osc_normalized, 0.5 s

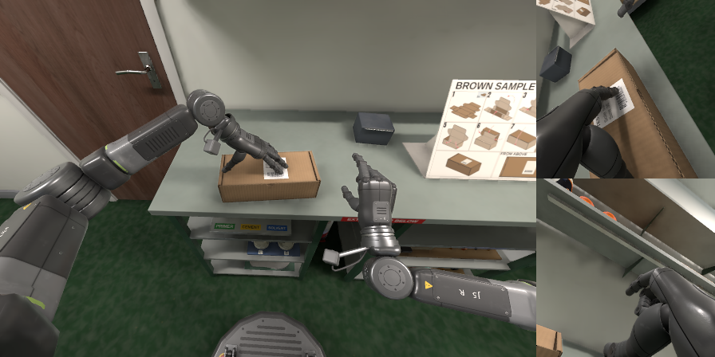R 439 -174 999, 95 12 -29, 30 -8 95, 51, tips 15 2 124, 15 92 126, 7 43 74, -10 40 66, -21 39 60. L 503 76 924, 1 9 -100, -15 98 9, 96, tips 11 30 114, 25 -131 110, 4 -149 107, -16 -135 107, -37 -120 88. Base. Head 3 45. Camera 100 4 1357, 66 4 -75, 6 -100 0

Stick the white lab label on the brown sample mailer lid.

[0.005, -0.003, -0.003, 0.000, 0.000, 0.000, -0.05, 0.000, 0.000, 0.000, 0.000, 0.000, 0.000, 0.000, 0.000, 0.000, 0.000, 0.000, 0.000, 0.000, 0.000, 0.000, -0.003, 0.102, 0.108, 0.000, 0.000, 0.000, -1.00, 0.000, 0.000, 0.000, -0.018, 0.016, 0.014, -0.001, -0.029, -0.036, 0.000, 0.000, 0.000, 0.000, 0.000, 0.000, 0.000, 0.000, 0.000, 0.000, 0.000]
